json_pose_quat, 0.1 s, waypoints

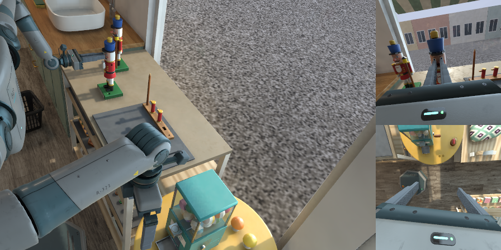R 408 -495 483, 0 0 -100, 0 -100 0, 128. L 468 623 255, 98 19 -1, 19 -98 0, 11. Base. Camera 284 -872 1168, 35 66 -67, 93 -33 16
{"right": {"position": [0.408, -0.495, 0.483], "rotation": [0.000, -1.000, 0.000, 0.001], "gripper": 0.128}, "left": {"position": [0.468, 0.623, 0.255], "rotation": [0.068, -0.706, -0.070, -0.701], "gripper": 0.011}, "base": [0.000, 0.000, 0.000]}

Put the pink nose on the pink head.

{"right": {"position": [0.408, -0.496, 0.483], "rotation": [0.001, -1.000, 0.000, 0.000]}, "left": {"position": [0.470, 0.623, 0.255], "rotation": [0.067, -0.709, -0.068, -0.699], "gripper": 0.000}, "base": [0.000, 0.000, -0.001]}
